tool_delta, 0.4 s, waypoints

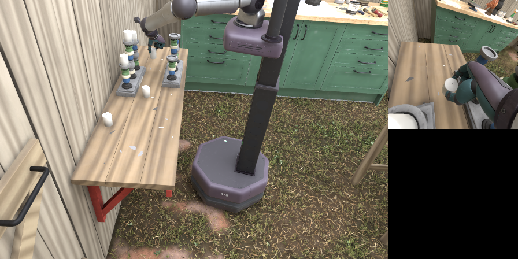R -200 692 1546, -25 95 19, 59 0 81, 21, tips 15 21 124, 15 71 125, 6 44 68, -10 40 60, -21 40 54. Base. Camera 1625, 4 64 77, 100 -6 0

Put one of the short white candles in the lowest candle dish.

R472439420509500473485t501511498i501490497m500500496r500501497l500501497 B500500500
